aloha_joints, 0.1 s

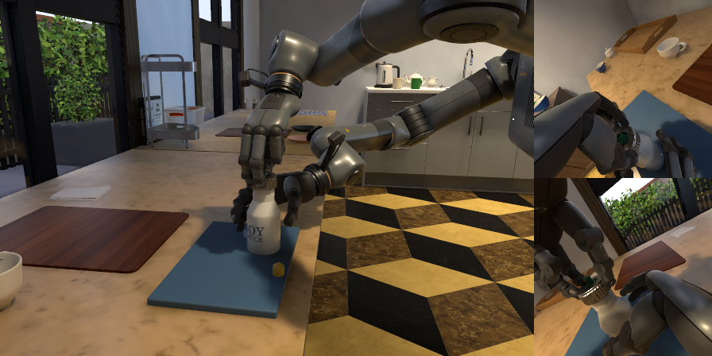R joints 56 14 -60 76 -161 24 -66, 561 281 69, 1 92 -38, 100 -1 0, 78, tips 17 -1 124, 28 93 125, 6 95 125, -17 94 121. L joints 87 70 -87 112 77 -108 147, 560 291 145, 0 0 -100, -1 -100 0, 39, tips 17 -17 123, 26 -72 124, 6 -73 125, -14 -43 57. Torso joints 537. Camera 332 902 313, 32 -91 -26, -94 -34 0
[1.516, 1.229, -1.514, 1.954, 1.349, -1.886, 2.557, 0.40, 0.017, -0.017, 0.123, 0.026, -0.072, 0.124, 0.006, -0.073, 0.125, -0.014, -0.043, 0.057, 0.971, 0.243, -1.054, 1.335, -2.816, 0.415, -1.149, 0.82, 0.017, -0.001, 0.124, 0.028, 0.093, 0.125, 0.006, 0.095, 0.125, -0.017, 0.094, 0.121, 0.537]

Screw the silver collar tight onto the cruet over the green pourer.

[1.513, 1.229, -1.514, 1.957, 1.348, -1.885, 2.561, 0.25, 0.019, -0.035, 0.120, 0.025, -0.064, 0.123, 0.006, -0.064, 0.122, -0.013, -0.043, 0.057, 0.971, 0.243, -1.054, 1.334, -2.816, 0.415, -1.149, 0.81, 0.017, -0.001, 0.124, 0.028, 0.093, 0.125, 0.006, 0.094, 0.125, -0.017, 0.094, 0.121, 0.537]
